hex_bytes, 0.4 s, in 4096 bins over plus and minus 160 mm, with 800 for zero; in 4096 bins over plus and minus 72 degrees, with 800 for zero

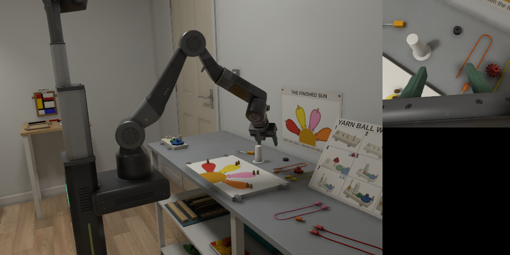R 325 416 1443, 33 77 55, 87 -2 -49, 66. Base. Camera 551, -1 22 98, 100 6 0

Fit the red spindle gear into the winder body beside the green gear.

614C3384A7888458B7666800800800
